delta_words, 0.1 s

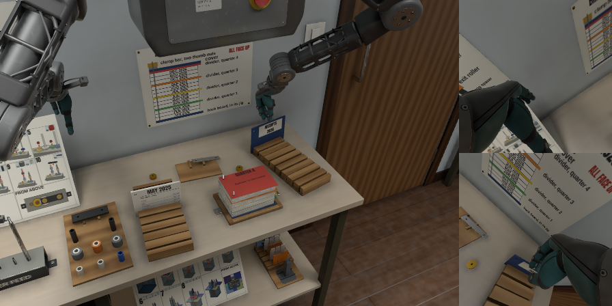R 132 745 1171, 17 98 -13, -46 19 87, 10, tips 15 34 124, 23 59 126, 6 60 125, -10 40 66. L -464 620 955, 0 100 0, 39 0 -92, 96, tips 15 12 123, 21 -106 124, 4 -106 125, -13 -107 122. Base. Camera 915, 0 61 79, 100 0 0

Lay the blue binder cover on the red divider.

R right 16 down 7 away 29 tipaway 6 ccw 3 tipleft 7 open 1t500500500i500500500m500500500r500500500 L right 0 tipaway 0 B500500500
